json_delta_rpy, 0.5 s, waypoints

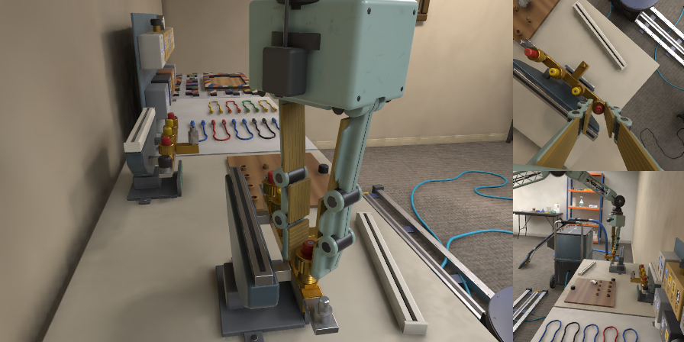R 1006 340 152, 0 0 -100, -53 85 0, 30. Base. Camera 1117 659 379, -15 -91 -39, -99 16 1

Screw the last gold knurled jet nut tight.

{"arm": {"rotation": {"roll": 0.0, "pitch": 0.0, "yaw": -0.6}, "grip": 0.26}, "base": {"forward": 0.0, "left": -0.2, "turn_left": 0.0}}
